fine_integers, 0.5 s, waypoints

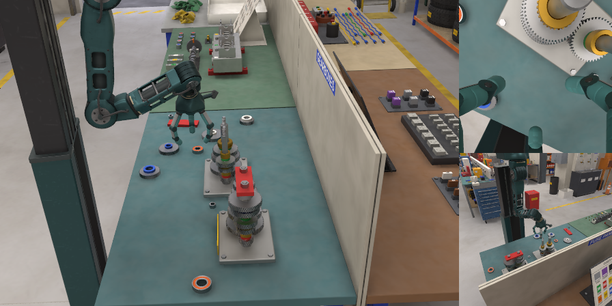R 279 66 173, 0 -1 -100, -7 -100 1, 79, tips 0 -48 153, 41 24 152, -41 24 152. Base. Camera 201 -1336 914, 12 86 -50, 99 -16 -4
27921,6551,17343,31269,-1052,-56,7871,0,-4798,15280,4104,2369,15221,-4122,2380,15224,0,0,0

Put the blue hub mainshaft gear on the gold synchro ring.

21860,12087,12700,29941,8685,-396,7888,0,-4795,15285,4139,2382,15224,-4158,2392,15227,12,0,1
